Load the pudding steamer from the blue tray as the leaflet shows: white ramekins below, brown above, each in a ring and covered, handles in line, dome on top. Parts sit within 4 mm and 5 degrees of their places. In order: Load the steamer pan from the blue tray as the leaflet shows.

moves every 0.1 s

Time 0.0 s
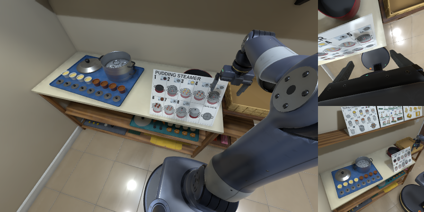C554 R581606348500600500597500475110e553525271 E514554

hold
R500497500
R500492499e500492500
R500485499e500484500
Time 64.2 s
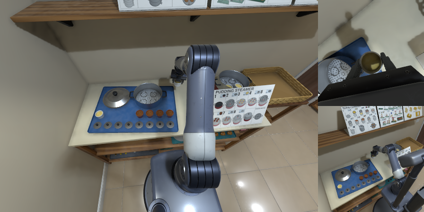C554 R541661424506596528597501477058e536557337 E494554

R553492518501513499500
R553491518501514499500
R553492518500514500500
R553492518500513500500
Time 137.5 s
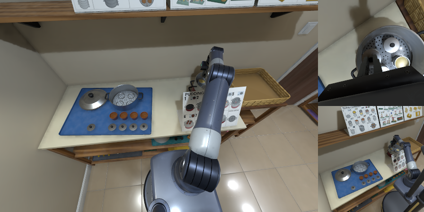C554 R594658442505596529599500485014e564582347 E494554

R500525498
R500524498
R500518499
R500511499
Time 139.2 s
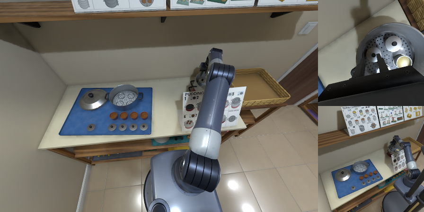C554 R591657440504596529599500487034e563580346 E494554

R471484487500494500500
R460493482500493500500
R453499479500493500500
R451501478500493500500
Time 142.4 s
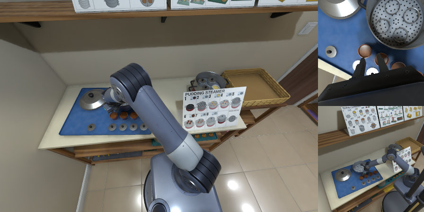C554 R422676367480596522571499570034e482561315 E494554

R452510478500493501500
R451511477500492500500
R452510478500492500500
R453510478500492501500
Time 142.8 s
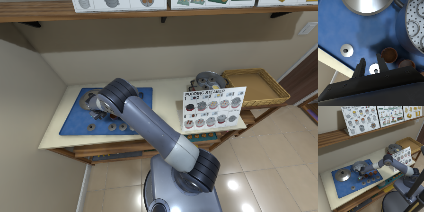C554 R400681357478596519563499578034e470571310 E494554

R453510478500493501500
R454511478500493501500
R460509481500493501500
R468507485500495501500
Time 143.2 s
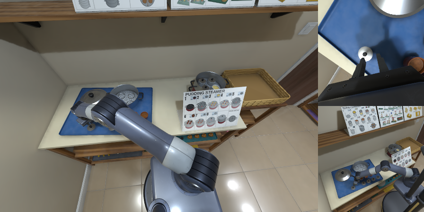C554 R381686348476596516555500584034e461584306 E494554

R478504490500496501500
R487502493
R495500497500499500500
hold
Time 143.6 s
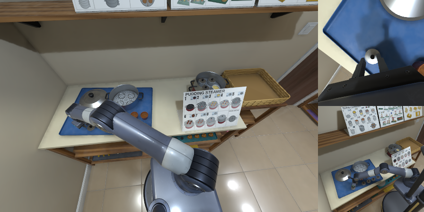C554 R376687346475596516552500585034e458591304 E494554

hold
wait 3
R502499501
hold
R502499500
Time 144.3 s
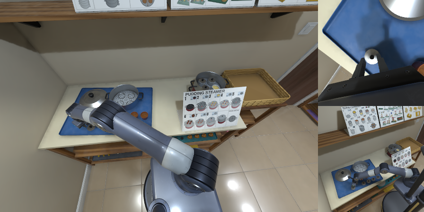C554 R376687346475596516552500585034e458591305 E494554

hold
hold
R501502499
R501506499
R501512499
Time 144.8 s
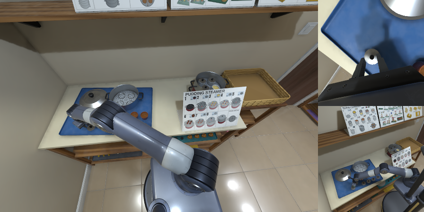C554 R376689346475596516552500585034e458591305 E494554

R501517499
R501518499
R501514499
R502509499
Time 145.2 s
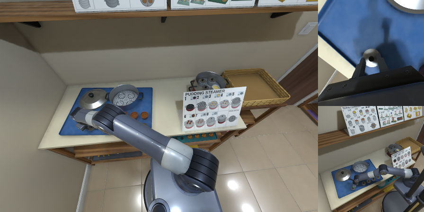C554 R376696346475596516552500585034e457596305 E494554

R501505500
R501503500
hold
hold
R501498499500500500466
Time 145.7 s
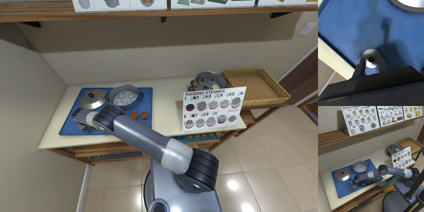C554 R376698346475596516552500585034e456598305 E494554

hold
hold
hold
R501499500
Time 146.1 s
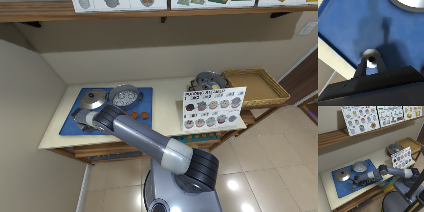C554 R376697346475596516552500585024e456598305 E494554

hold
hold
hold
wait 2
R501494500
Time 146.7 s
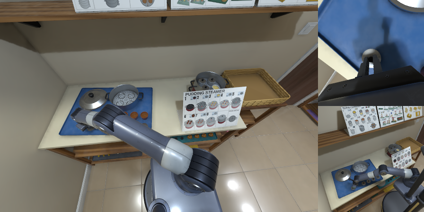C554 R376697346475596516552500585014e456598305 E494554

R501488500
R501476500
R503468500500501500500
R509463502500503500500
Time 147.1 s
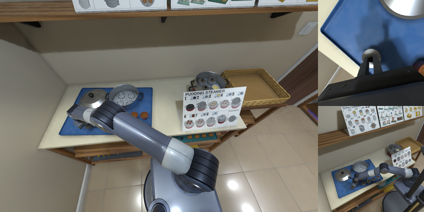C554 R377687346475596516553500585014e458591305 E494554

R518465505500506500500
R531472509500508500500
R542481513500509500500
R549486515500510500500
